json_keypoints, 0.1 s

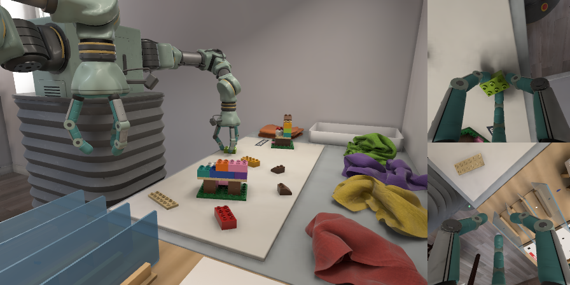R 352 -260 190, 0 0 -100, 33 -94 0, 47, tips 0 -31 147, 27 16 147, -27 16 147. L 317 370 32, 0 0 -100, -97 -25 0, 33, tips 0 23 146, 22 -12 147, -23 -12 147. Base. Camera 758 -608 317, -45 86 -24, 89 46 0
{"right": {"points": [352.3, -259.3, 310.5, 340.7, -228.1, 190.4, 363.0, -291.0, 190.5], "thumb": [0.0, -31.2, 146.5], "index": [27.4, 15.7, 146.7], "middle": [-27.2, 15.6, 146.7]}, "left": {"points": [316.6, 370.3, 152.0, 291.1, 363.4, 31.9, 342.4, 376.4, 32.0], "thumb": [0.0, 22.5, 146.4], "index": [21.8, -12.0, 147.5], "middle": [-22.9, -12.1, 147.1]}, "base": [0.0, 0.0, 0.000]}

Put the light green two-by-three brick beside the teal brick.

{"right": {"points": [352.0, -259.4, 310.5, 340.5, -228.3, 190.6, 362.7, -290.8, 190.5], "thumb": [0.0, -31.1, 146.4], "index": [27.2, 15.5, 146.8], "middle": [-27.4, 15.5, 146.7]}, "left": {"points": [316.8, 369.4, 151.7, 299.4, 365.6, 31.8, 333.3, 374.2, 31.7], "thumb": [0.0, 11.5, 141.4], "index": [5.8, -4.0, 138.5], "middle": [-6.9, -4.1, 139.1]}, "base": [0.0, -0.1, 0.000]}
